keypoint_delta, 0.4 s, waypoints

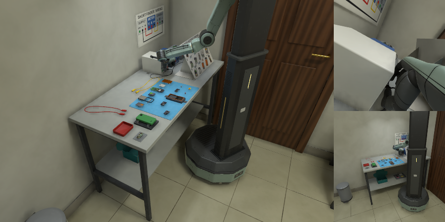R -1 820 1747, -1 95 30, 51 -25 82, 14, tips 22 32 130, 24 78 131, 8 52 83, -14 51 73. Base. Camera 1668, -1 59 81, 100 1 0

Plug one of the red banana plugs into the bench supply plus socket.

R520440488478498488462504487t500501499i500501500m500500506r500498507 B500500500
